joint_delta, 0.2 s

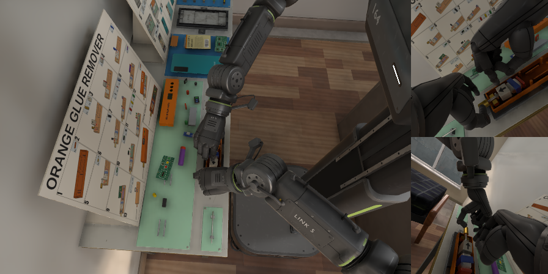R joints 26 33 -74 97 67 -21 -29, 353 38 55, 0 36 -93, 32 88 35, 0, tips 17 37 68, 14 40 105, 5 37 62, -8 34 56, -19 32 50. L joints -12 24 -38 112 -13 -56 55, 351 88 27, 1 -16 -99, -100 -3 -1, 12, tips 14 -22 90, 15 -57 92, 5 -37 62, -8 -33 55, -18 -33 50. Torso joints 921. Base. Camera 369 298 687, 1 -45 -89, -100 -6 2

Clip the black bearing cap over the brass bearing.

Rt500500500i499501500m500499500r500500500l500500500 L499505503529509475492501t500500500i500500500m500500500r500500499l500500500 B500500500
